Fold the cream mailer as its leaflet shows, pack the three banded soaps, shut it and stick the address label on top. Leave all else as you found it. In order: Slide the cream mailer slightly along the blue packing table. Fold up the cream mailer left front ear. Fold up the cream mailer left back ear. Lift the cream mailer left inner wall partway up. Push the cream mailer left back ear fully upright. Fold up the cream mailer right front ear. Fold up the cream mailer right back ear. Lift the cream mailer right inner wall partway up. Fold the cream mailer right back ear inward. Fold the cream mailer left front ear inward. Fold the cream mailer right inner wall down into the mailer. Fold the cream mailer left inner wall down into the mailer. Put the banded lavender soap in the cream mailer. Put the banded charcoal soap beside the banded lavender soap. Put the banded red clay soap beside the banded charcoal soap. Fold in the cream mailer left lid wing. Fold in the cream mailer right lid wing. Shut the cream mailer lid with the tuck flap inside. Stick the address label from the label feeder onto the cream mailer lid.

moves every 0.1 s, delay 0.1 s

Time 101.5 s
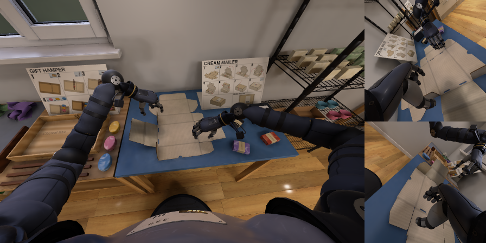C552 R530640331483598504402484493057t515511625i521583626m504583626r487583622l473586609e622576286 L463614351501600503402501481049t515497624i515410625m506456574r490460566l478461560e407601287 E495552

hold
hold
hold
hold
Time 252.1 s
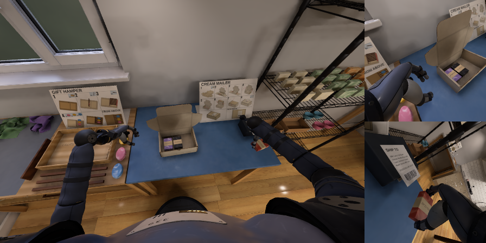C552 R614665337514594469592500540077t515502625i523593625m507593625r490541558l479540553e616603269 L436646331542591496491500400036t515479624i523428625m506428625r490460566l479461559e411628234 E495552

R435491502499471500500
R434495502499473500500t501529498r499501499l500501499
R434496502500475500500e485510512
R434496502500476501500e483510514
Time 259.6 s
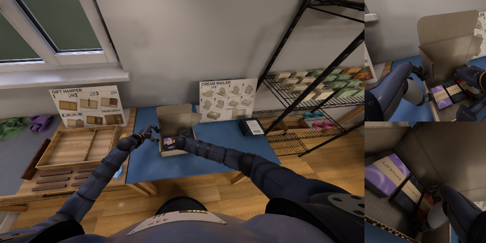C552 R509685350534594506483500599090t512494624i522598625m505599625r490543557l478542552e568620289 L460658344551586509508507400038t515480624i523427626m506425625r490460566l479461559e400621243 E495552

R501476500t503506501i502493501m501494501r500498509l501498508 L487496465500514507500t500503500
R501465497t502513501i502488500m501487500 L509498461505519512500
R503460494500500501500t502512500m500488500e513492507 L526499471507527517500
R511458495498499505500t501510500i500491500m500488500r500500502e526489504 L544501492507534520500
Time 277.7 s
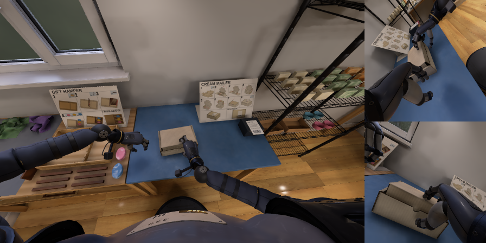C552 R501668330475585546485449585063t515507624i523583625m506587625r490541567l479539560e589628254 L443656322500600500406500466033t515478624i524429625m506429625r490460566l478461559e372577261 E495552

R498507497484504486500m501496500
R498505499486503488500i500499500m500495500 L500500500
R498505499492502493500t500501500m500495500
R500505500m500495500e496500506
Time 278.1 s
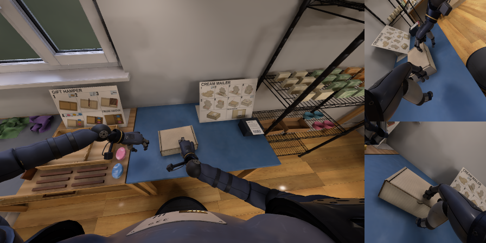C552 R501671328494596528483471594059t515510624i523583625m507585625r490541567l479539560e583629260 L443656322500600500406500466033t515478624i524429625m506429625r490460566l478461559e372577261 E495552

R501504499
R501504499499500500500m500495500
hold
Rm499494500
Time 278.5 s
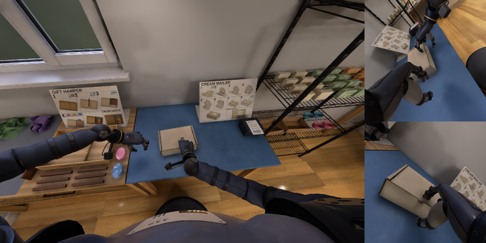C552 R501671329495596528483471594059t515511624i523583625m507585625r490541567l479539560e583629261 L443656322500600500406500466033t515478624i524429625m506429625r490460566l478461559e372577262 E495552

Rm499494500
hold
Rm499493500 L500500500
Ri501500500
Rm500492500
L500500500
Rm500492500
Ri499500500m500492500 L500499500
R501504499
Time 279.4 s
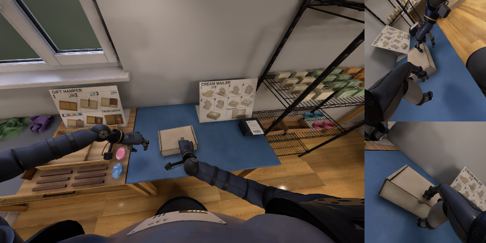C552 R501671329495596528483471594058t515511624i524583625m506584625r490541567l479539560e583629261 L443656322500600500406500466033t515478624i524429625m506429625r490460566l478461559e372577261 E495552

Rm499491500e500504500 Le499500500
Re501508501 Le498503499
R501503499e501512502 L500499500e497507498
Re502514503 Le497509497
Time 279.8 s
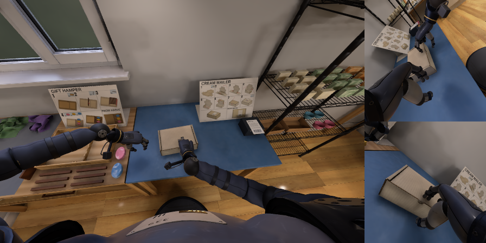C552 R501668329495596529483471594058t515511624i523583625m506584626r490541567l479539560e583629261 L443653322500600500406500466033t515478624i524429625m506429625r490460566l478461559e371575261 E495552

Re502517503 Le497510497
Rm500491499e501518504 Le497511497
Re501519504 Le497512497
Re500519504 Le497513498
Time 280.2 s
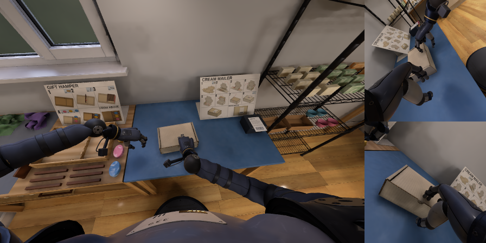C552 R501660329495596529483471594058t515511624i523583625m506583626r490541567l479539560e584628263 L443645322500600500406500466033t515478624i524429625m506429625r490460566l478461559e370572260 E495552

R501504499m500491499e500519504 Le497512498
Re499517504 L500500501e498511498
Re499515503 L501501500e498510498
R501505499e499512503 Le499508499
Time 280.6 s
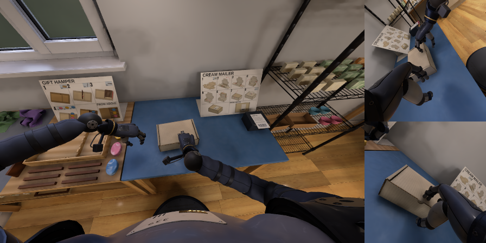C552 R501652329495596529483471594058t515511624i523583625m506583625r490541567l479539560e583628265 L443637322500600500406500466033t515478624i524429625m506429625r490460566l478461559e369569259 E495552

Re500508502
hold
hold
hold
Re496505491
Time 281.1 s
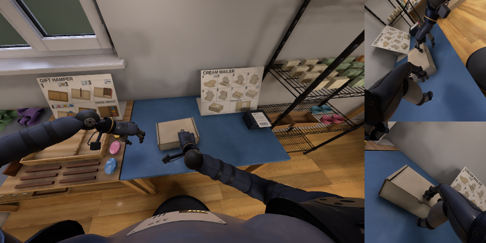C552 R501650329495596529483471594057t515511624i523583625m506583625r490541567l479539560e583628266 L443635322500600500406500466033t515478624i524429625m506429625r490460566l478461559e369568259 E495552

Re488511478
R500504499e482513468
Re479512465
Re477511465
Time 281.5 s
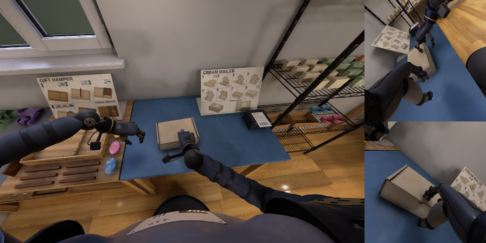C552 R501650329495596528483471594057t515511624i523583625m506582625r490541567l479539560e576632255 L443635322500600500406500466033t515478624i524429625m506429625r490460566l478461559e369568259 E495552

R502501499t500505500i500495500m500491499e478509469
R506486500t500512500i500488500m500487500e487504485
R515471502501500500500t500512500i500488500m500488500
R535469505505501501500t500511500i500489500m500496501
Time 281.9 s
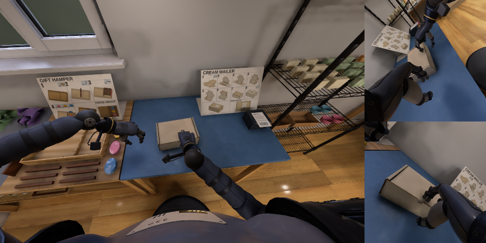C552 R503646329495596527483472594041t515518624i523575625m506572625r490541567l479539560e572634248 L443635322500600500406500466033t515478624i524429625m506429625r490460566l478461559e369568259 E495552

R555479506508501501500t500503500i500495500m500497500
R566490506509501502500t500503500i500497500 L501500500
R568496507510502502500r500500499e566472475
R568499507510502501500t500510498i500495499m500495499r500500497l500500498
